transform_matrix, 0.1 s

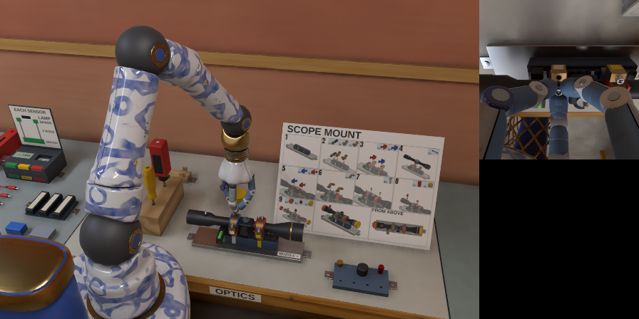R 409 -152 117, -8 0 -100, -51 -86 4, 5, tips 0 -11 146, 9 5 146, -8 4 146. Base. Camera -491 -384 915, 80 19 -57, 22 -98 -3
matrix: 0.855 -0.512 -0.082 0.409 -0.513 -0.858 0.005 -0.152 -0.072 0.038 -0.997 0.117; gripper: 0.005; thumb: 0.000 -0.011 0.146; index: 0.009 0.005 0.146; middle: -0.008 0.004 0.146
base: 0.000 0.000 0.000

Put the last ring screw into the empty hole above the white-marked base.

matrix: 0.856 -0.511 -0.081 0.410 -0.513 -0.859 0.004 -0.153 -0.072 0.038 -0.997 0.114; gripper: 0.000; thumb: 0.000 -0.006 0.143; index: 0.003 0.001 0.143; middle: -0.002 0.001 0.143
